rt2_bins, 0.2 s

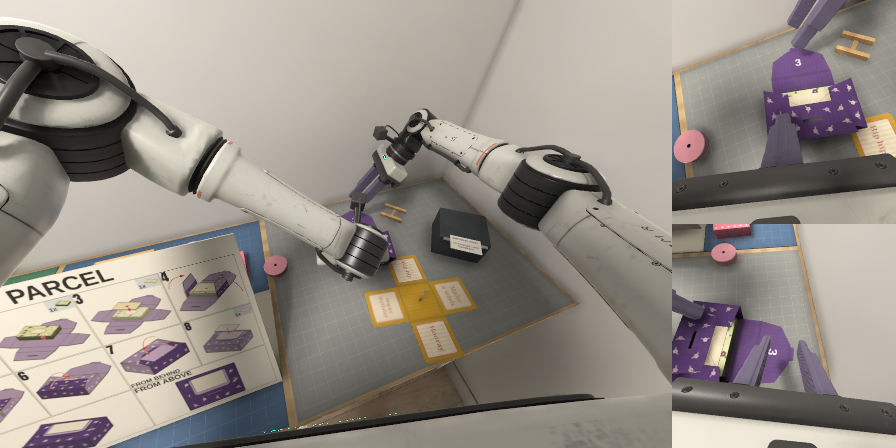R 634 -117 916, -3 58 -82, 100 -3 -5, 44. L 470 -65 903, 58 -2 -81, -3 -100 0, 0. Base. Camera 147 -8 1365, 66 -7 -74, -11 -99 0

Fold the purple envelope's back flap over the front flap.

0 129 128 124 128 128 125 167 128 128 128 128 128 128 255 128 128 128
